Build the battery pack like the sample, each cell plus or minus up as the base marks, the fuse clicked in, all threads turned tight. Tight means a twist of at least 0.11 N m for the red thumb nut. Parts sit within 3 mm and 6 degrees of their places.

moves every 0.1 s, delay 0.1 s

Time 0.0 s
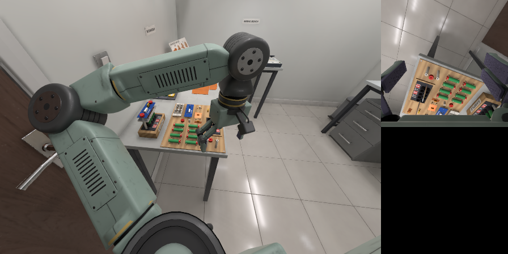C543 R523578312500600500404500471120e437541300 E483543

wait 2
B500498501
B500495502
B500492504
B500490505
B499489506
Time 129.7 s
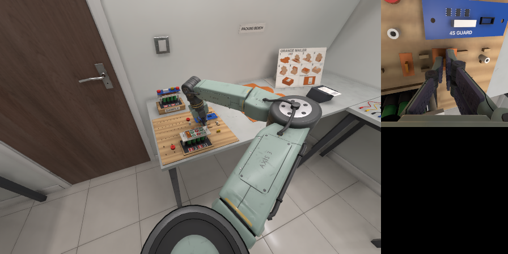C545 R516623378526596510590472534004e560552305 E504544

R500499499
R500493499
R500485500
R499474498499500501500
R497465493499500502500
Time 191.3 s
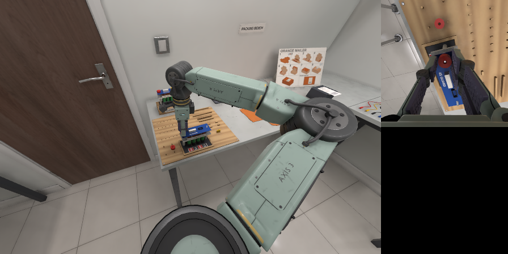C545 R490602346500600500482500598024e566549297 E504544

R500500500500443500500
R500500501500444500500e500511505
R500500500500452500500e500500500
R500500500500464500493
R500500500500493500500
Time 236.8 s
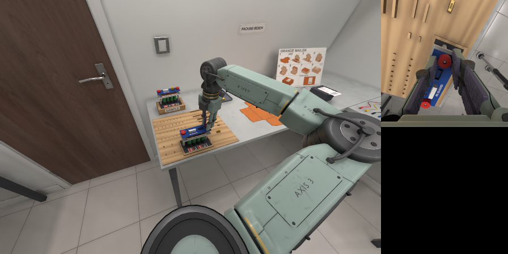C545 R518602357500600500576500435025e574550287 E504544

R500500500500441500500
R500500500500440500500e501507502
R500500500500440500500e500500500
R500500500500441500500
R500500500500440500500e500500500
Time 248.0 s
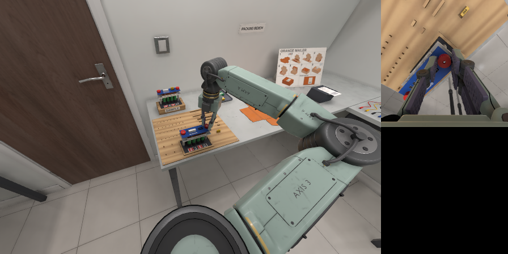C545 R518602357500600500593500463024e575556288 E504544

R500500500500440500500
R500499500500440500500e499495499
R500501500500441500500e499496499
R500500500500440500500
R500499500500440500500e500498499
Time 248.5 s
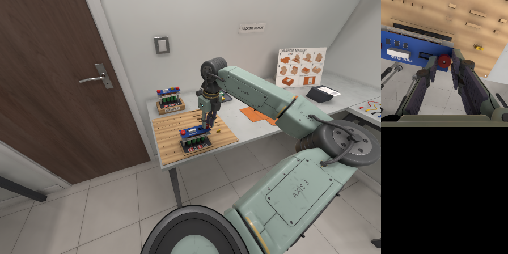C545 R518602357500600500568500573024e575557289 E504544

R500500500500441500500
R501500499500440499500e500504502
R500500500500441500500e500497499
R500500500500441500500
R500500500500440500500e500498499
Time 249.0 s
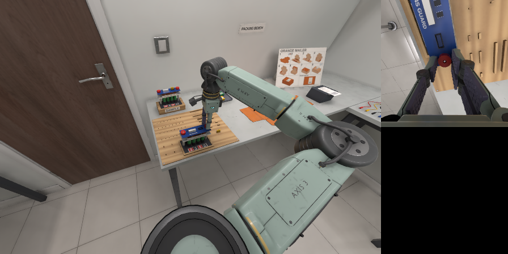C545 R518602356500600500477500597024e575557288 E504544

R500500500500440500500e499496499
R500500500500440500500
R500500500500441500500e500500500
R500500501500441500500e499497500
R501499500500450499500
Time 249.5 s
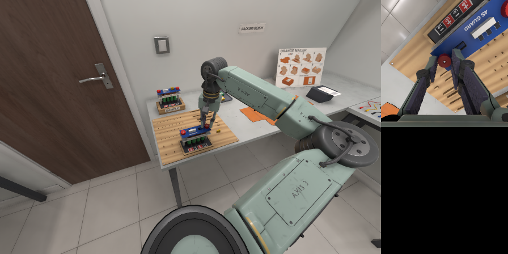C545 R518602356500600500403500525024e575557288 E504544

R500500500500464500493
R500501500500492500500
R500500500500521500500
R500500500500542500492
R500500500500554500500
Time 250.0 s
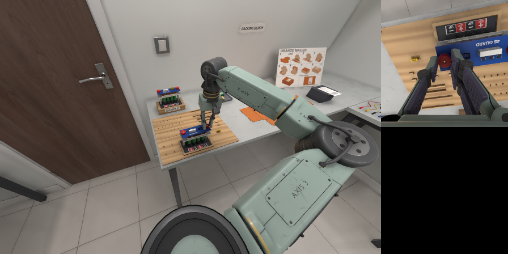C545 R518602357500600500401500488022e575557288 E504544

R500500500500558500500
R500500500500559500504
R500500500500561500500
R500500500500559500500e497488497
R500500500500559500500e499494498
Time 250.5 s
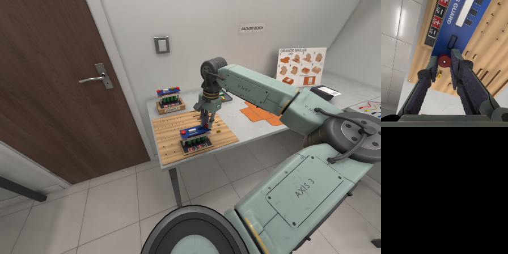C545 R518602357500600500449500586021e574548286 E504544

R500500500500559500500e499496499
R500500500500560500500e500501500
R500500500500560500500
R500500500500560500500e500501501
R500500500500485500500e501504501
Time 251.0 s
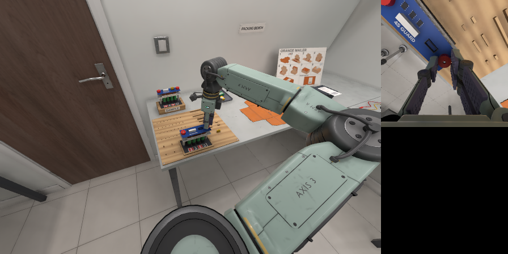C545 R518602357500600500543500590022e573546285 E504544

hold
hold
hold
hold
R499500500500504500490
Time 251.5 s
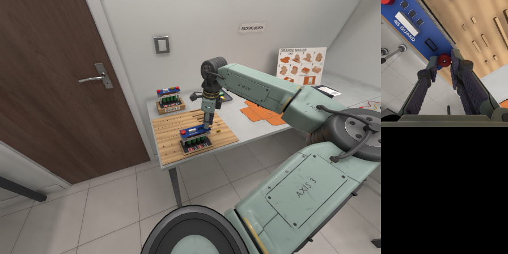C545 R518602357500600500532500595022e573547285 E504544

R499500499500509500500
R499500500500512500500
R500500500500511500500
R500500500500507500500
hold
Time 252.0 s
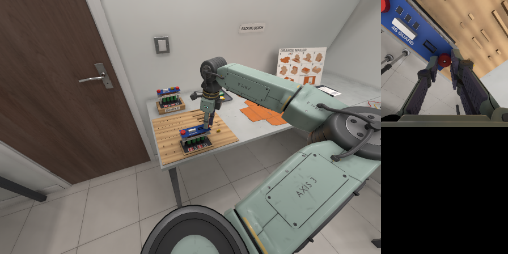C545 R518602356500600500544500590021e573546285 E504544

hold
R500500500500501500510
R500500500500501500506
hold
hold
